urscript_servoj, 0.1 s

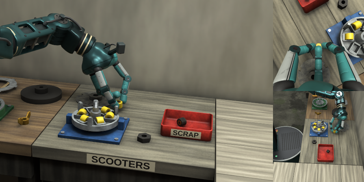R joints 35 44 45 -59 -61 -136, 455 -460 26, -34 -41 -84, -35 89 -29, 16, tips 0 -17 151, 16 9 154, 12 -7 130. Torso joints 643. Base. Camera -639 -407 489, 93 -9 -37, -8 -100 5
servoj([0.6116, 0.7758, 0.7805, -1.0311, -1.0666, -2.3684])
rq_move(228)
set_thumb([0.000, -0.017, 0.151])
set_index([0.016, 0.009, 0.154])
set_middle([0.012, -0.007, 0.130])
set_torso([0.643])
set_base([0.000, 0.000, 0.0000])

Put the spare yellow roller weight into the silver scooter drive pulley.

servoj([0.6598, 0.8167, 0.7848, -0.9477, -1.1101, -2.2498])
rq_move(253)
set_thumb([0.000, -0.007, 0.146])
set_index([0.003, 0.002, 0.148])
set_middle([0.012, -0.006, 0.130])
set_base([0.000, 0.000, -0.0002])
